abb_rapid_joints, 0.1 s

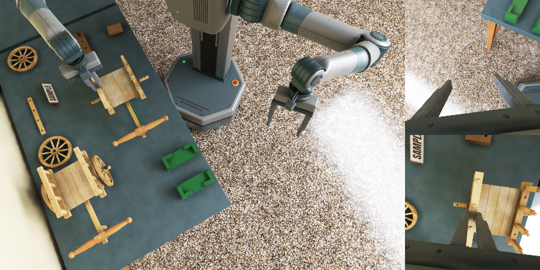R joints 100 43 -89 109 -81 95 12, 564 -215 173, 0 0 -100, -81 59 0, 17. L joints 114 91 -90 128 90 -100 36, 430 519 219, 28 11 -95, 1 -99 -11, 100. Torso joints 623. Base. Camera 853 395 1136, -28 -14 -95, -43 90 0
T_ROB_R: MoveAbsJ [99.7,43.4,-88.5,109.2,-80.6,95.2,12.3], vmax, fine, tool0;
T_ROB_R: g_MoveTo 16.8;
T_ROB_L: MoveAbsJ [114.3,90.7,-90.2,128.1,89.6,-100.2,36.0], vmax, fine, tool0;
T_ROB_L: g_MoveTo 100.0;
Set_torso [622.6];
Set_base [0.0,0.0,0.0];

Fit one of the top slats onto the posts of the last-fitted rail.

T_ROB_R: MoveAbsJ [99.8,43.3,-88.6,109.1,-80.6,95.2,12.3], vmax, fine, tool0;
T_ROB_R: g_MoveTo 45.8;
Set_base [-0.1,-0.1,0.0];
